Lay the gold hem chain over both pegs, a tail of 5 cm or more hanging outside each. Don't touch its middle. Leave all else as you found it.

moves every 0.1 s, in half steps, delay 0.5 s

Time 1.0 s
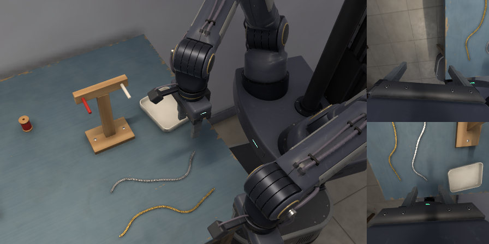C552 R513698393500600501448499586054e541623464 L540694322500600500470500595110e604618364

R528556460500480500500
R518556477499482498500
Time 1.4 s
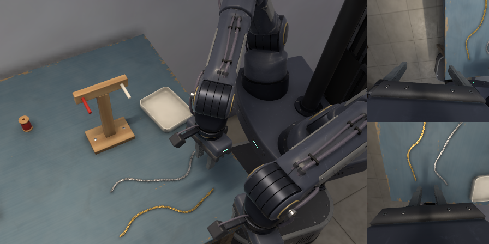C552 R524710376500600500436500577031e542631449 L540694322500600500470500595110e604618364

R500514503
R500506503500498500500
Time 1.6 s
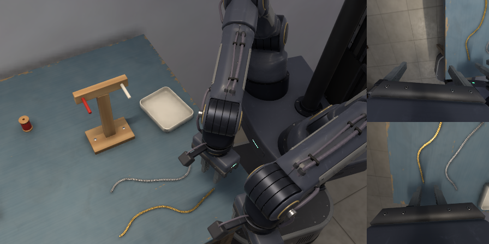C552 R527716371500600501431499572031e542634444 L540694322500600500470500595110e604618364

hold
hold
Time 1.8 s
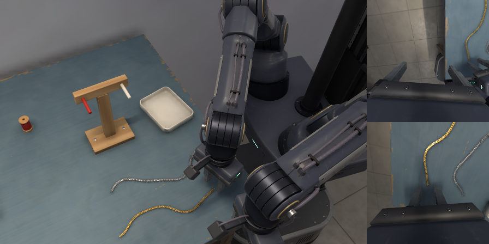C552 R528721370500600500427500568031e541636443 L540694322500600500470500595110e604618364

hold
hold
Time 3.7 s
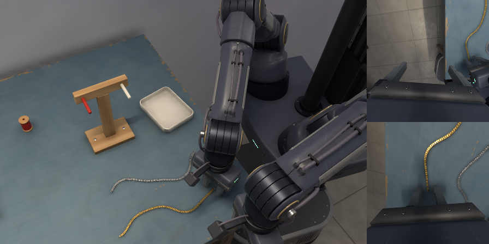C552 R527726370500600500426500567031e541638441 L540694322500600500470500595110e604618364

hold
hold
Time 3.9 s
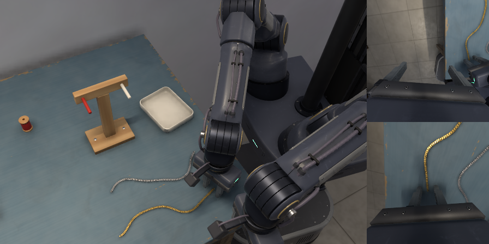C552 R527726370500600500426500567031e541638441 L540694322500600500470500595110e604618364

hold
R501498502500500500469
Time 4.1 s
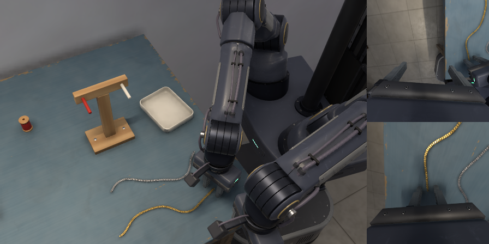C552 R527726370500600500426500567031e541638441 L540695322500600500470500595110e604618364

hold
hold
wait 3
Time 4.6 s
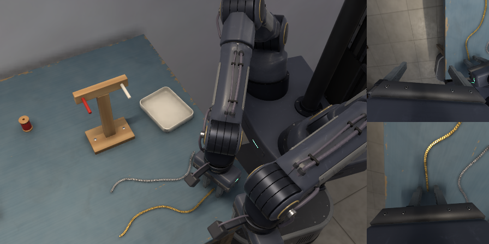C552 R527726370500600500426500567031e541638441 L540694322500600500470500595110e604618364

hold
hold
hold
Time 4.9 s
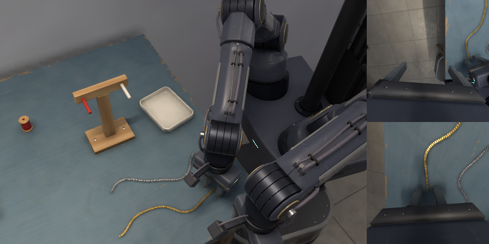C552 R527726370500600500426500567019e541638441 L540694322500600500470500595110e604618364

hold
R501490502498500501500
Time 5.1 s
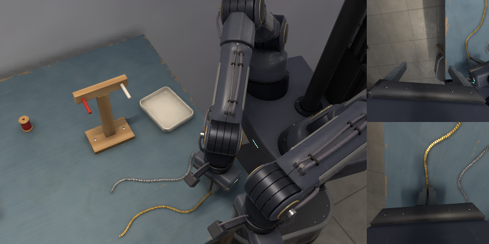C552 R527726370500600500426500567000e541638441 L540694322500600500470500595110e604618364

R500480500495500503500
R497456500493502507500
R495436496489504512500
R490414490485506518500
R488398486482506520500
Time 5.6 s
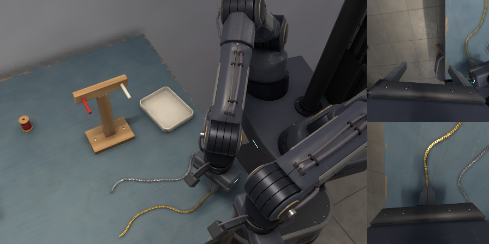C552 R527726370500600500426500567000e541637442 L540694322500600500470500595110e604618364

R486392483481506521500
R486390483479508522500
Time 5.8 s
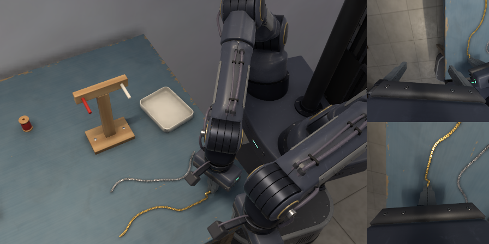C552 R527724370498600498426500567000e542635443 L540694322500600500470500595110e604618364

R486388483479508522500
R486386483479508522500
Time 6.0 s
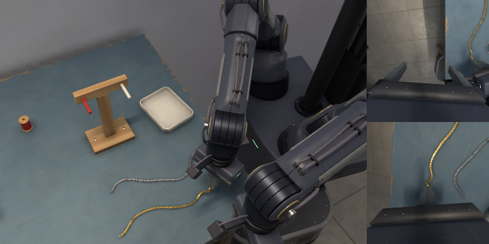C552 R526716369493600494427499568000e545631447 L540694322500600500470500595110e604618364

R487390485479508522500
R487386485479506522500
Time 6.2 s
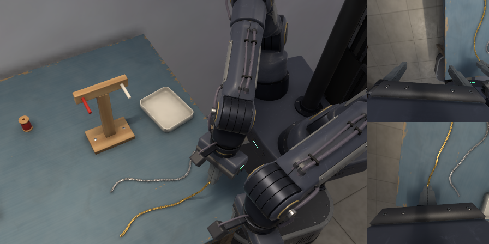C552 R525705367486598487429499570000e548627450 L540694322500600500470500595110e604618364

R488394486481506521500
R489412488484506519500
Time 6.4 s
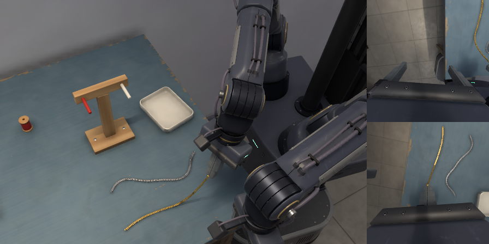C552 R523694365478595480431499572000e552624454 L540694322500600500470500595110e604618364

R491436491488506514500
R495460496493502507500
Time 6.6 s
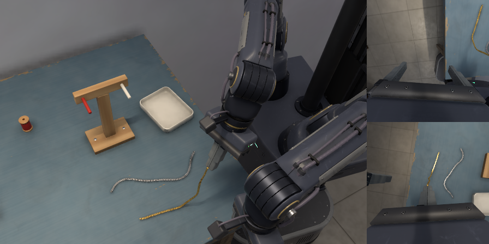C552 R522682363470592474433499574000e555622456 L540694322500600500470500595110e604618364

R498482501
R501492502500500503500
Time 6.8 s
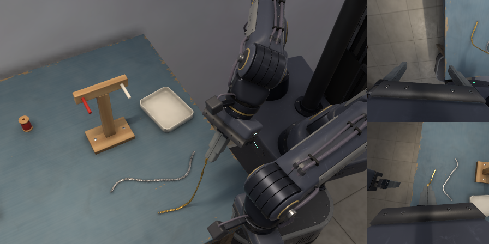C552 R520670361463587468435500576000e557621457 L540694322500600500470500595110e604618364

hold
hold
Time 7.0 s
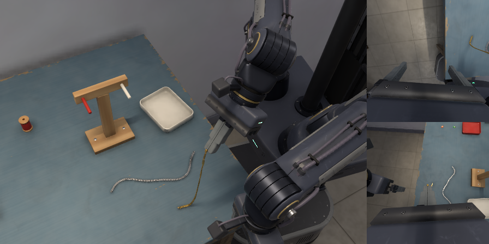C552 R519662360456583464436500577000e559620458 L540694322500600500470500595110e604618364

hold
hold
